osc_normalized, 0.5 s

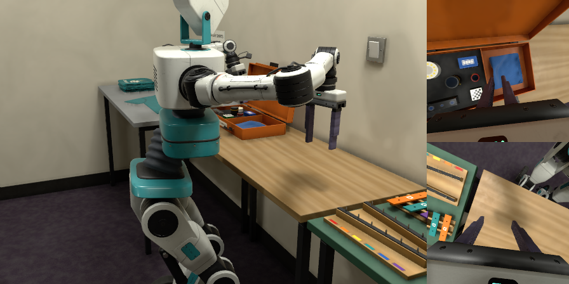R 416 -257 163, 0 0 -100, -45 89 0, 80. L 372 512 133, 22 -23 -95, 17 -95 27, 21. Base. Camera -155 -1478 576, 18 94 -30, 98 -19 -1

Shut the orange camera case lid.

[0.000, 0.000, 0.000, 0.000, 0.000, 0.000, -0.25, -0.063, 0.069, 0.579, 0.491, -0.530, 0.119, 0.05, 0.000, 0.000, 0.000]
